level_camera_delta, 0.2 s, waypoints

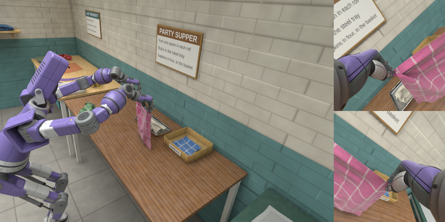R -72 617 1181, 26 96 11, 85 -28 45, 0, tips 12 41 125, 19 50 125, 4 53 127, -12 47 121. L -179 616 1442, 26 96 11, -92 28 -28, 0, tips 14 -49 123, 22 -53 126, 3 -47 125, -13 -47 121. Base. Camera 937, 3 46 89, 100 -7 0

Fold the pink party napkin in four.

R468527486500503502501t505525490i501486494m501490494r500501500 L468528487499498501500t504484492i498515494m501506497r500499500 B500500500
